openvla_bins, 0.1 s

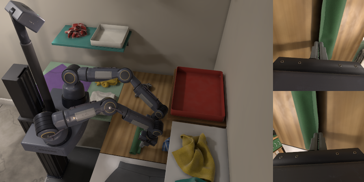R 34 346 1620, -39 59 71, 89 43 14, 2. L 66 256 1710, -39 59 71, -89 -43 -14, 2. Base. Camera 2154, -2 -71 -70

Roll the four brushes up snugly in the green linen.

129 128 128 128 128 128 30 128 128 128 128 128 128 30 128 128 128
